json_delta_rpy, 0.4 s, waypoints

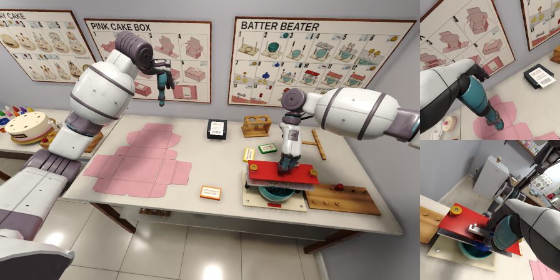R 530 -245 190, -3 2 -100, -99 13 4, 13, tips 23 39 153, 33 70 153, 9 76 154. L 743 286 349, 0 0 -100, -100 0 0, 119, tips 21 13 152, 30 -130 154, 6 -130 154. Base. Camera 106 9 748, 68 8 -73, 12 -99 0

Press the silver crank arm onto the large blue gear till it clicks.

{"right": {"position": {"x": -0.5, "y": -0.8, "z": -13.6}, "rotation": {"roll": -0.3, "pitch": 0.0, "yaw": 0.2}, "grip": 0.00, "thumb": {"thumb_x": 2.0, "thumb_y": 27.9, "thumb_z": -10.0}, "index": {"index_x": -2.0, "index_y": -11.2, "index_z": -4.1}, "middle": {"middle_x": -1.1, "middle_y": -14.3, "middle_z": -6.0}}, "left": {"position": {"x": -0.1, "y": 0.3, "z": -1.0}, "rotation": {"roll": 0.0, "pitch": 0.1, "yaw": 0.0}}, "base": {"forward": -0.1, "left": -0.3, "turn_left": 0.0}}
